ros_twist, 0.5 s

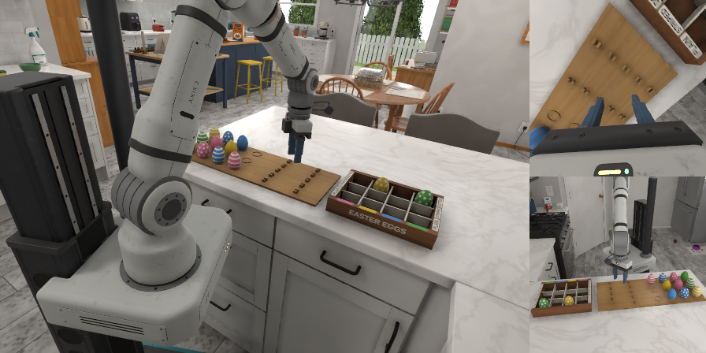R 306 411 93, 0 0 -100, 38 -92 1, 50. Base. Camera 322 -434 475, -11 87 -48, 99 15 6

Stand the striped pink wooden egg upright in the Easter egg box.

twist: {linear: {x: -0.226, y: 0.028, z: 0.001}, angular: {x: 0.00, y: 0.00, z: 0.00}}
gripper: {position: 0.050}
cmd_vel: {linear: {x: 0.000, y: 0.000}, angular: {z: 0.000}}
